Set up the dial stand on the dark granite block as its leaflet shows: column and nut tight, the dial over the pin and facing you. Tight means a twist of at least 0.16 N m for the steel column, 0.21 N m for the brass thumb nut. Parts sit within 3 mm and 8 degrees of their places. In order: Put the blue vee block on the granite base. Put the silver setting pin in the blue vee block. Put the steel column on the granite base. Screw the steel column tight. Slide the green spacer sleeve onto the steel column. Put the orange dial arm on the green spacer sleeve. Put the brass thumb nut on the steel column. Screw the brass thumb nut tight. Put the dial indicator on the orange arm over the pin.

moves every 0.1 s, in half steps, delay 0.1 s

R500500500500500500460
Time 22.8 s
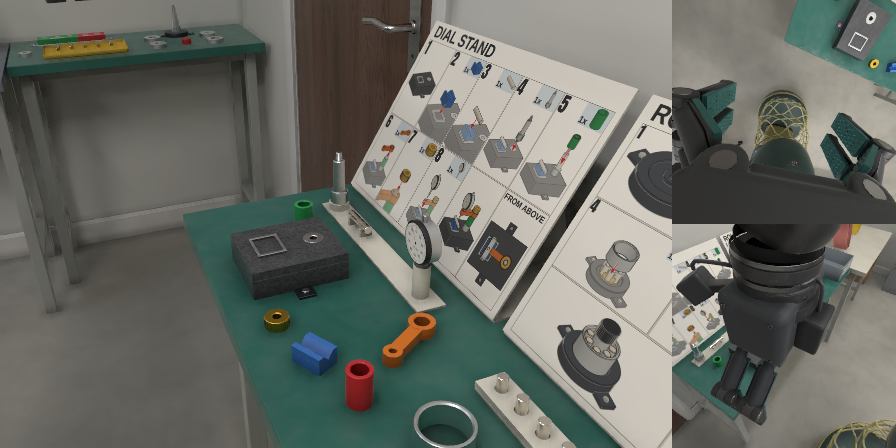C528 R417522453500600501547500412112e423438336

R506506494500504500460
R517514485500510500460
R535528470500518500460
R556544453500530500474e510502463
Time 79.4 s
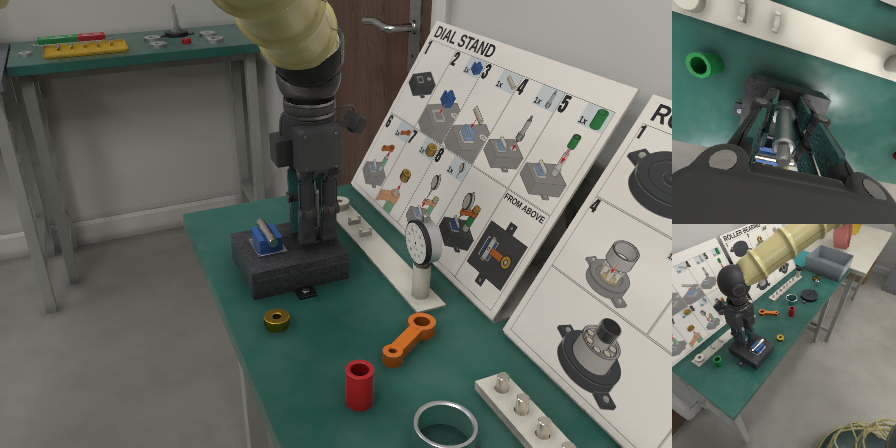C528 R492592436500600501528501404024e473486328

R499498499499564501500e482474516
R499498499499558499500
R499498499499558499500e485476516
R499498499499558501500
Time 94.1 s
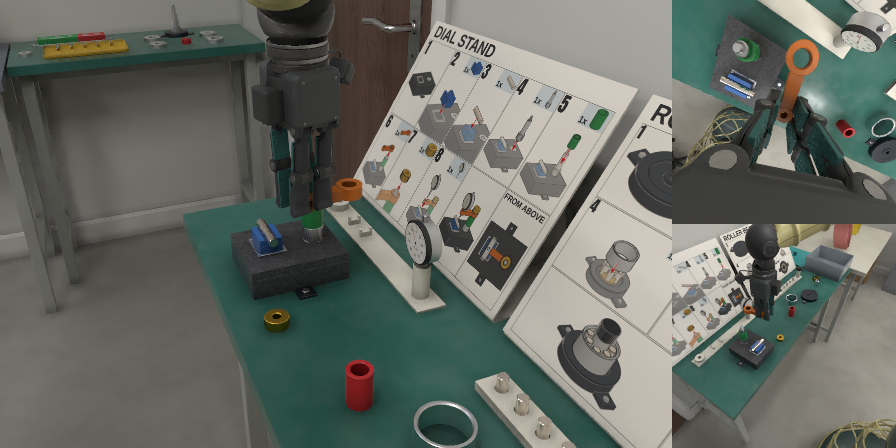C528 R489569417501600501555500417018e468481302

R450504558501522501500e491480558
R472518532501512501500e498496534
R490516510e502504513
Re501504501
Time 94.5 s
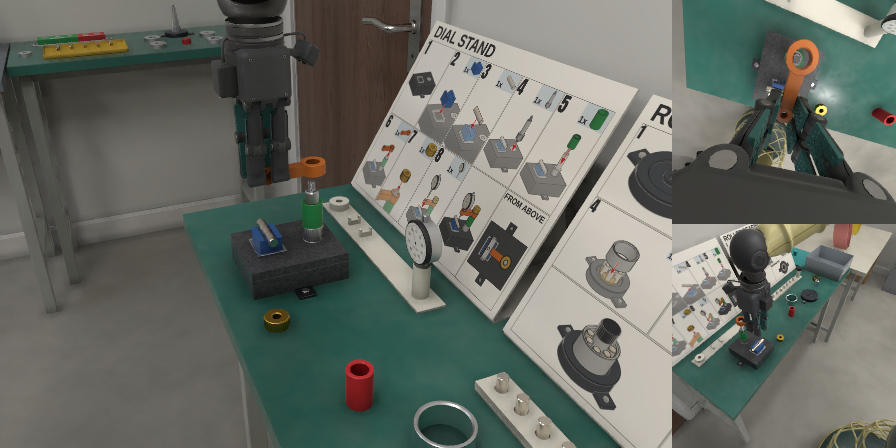C528 R478568429501600501542500409018e466476315

R500500500500500500500
hold
hold
R499508501500502500500
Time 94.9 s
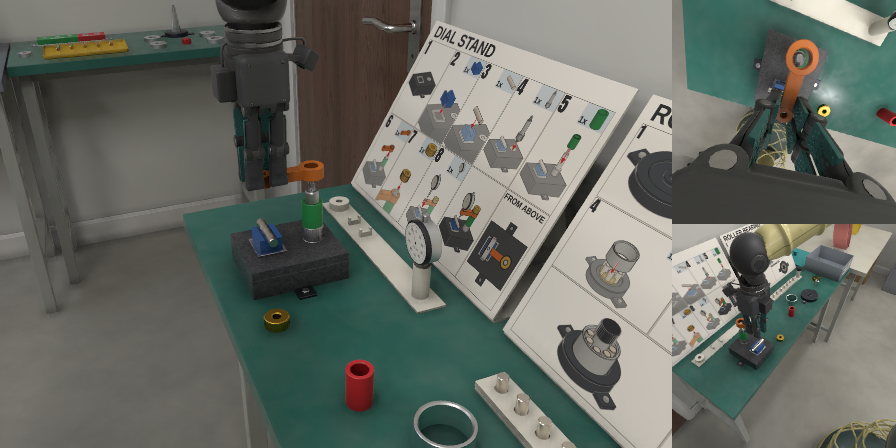C528 R478570430500600501541501409018e466476315

R497516503500506500500
R497520503
R499520501
R499518499
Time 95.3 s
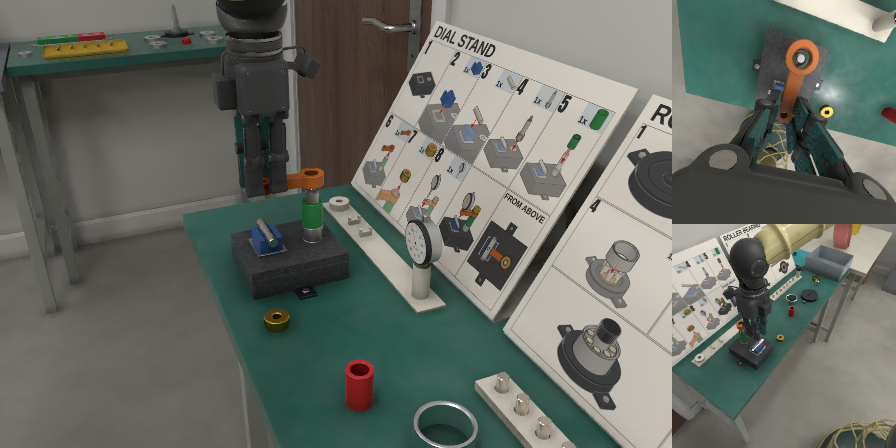C528 R477573430500600501538501408018e467477317

R499518499e509510503
R499516501
R499516501
hold
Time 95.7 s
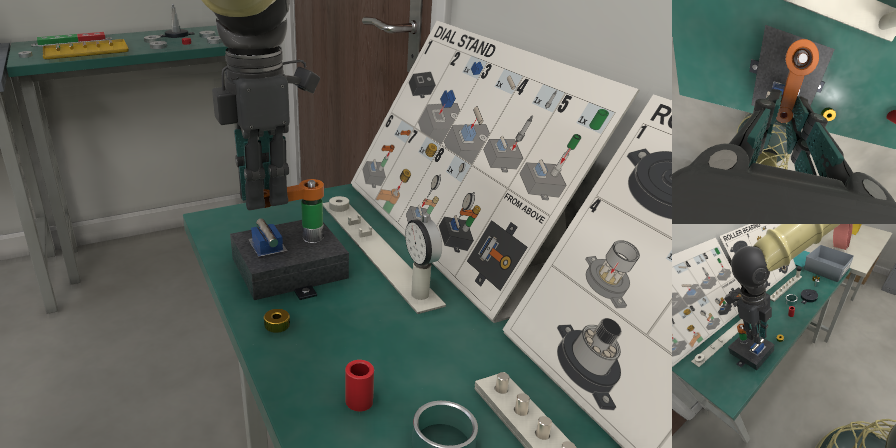C528 R477577430500600501538501408018e468478317

hold
hold
R500500500500500500515
hold
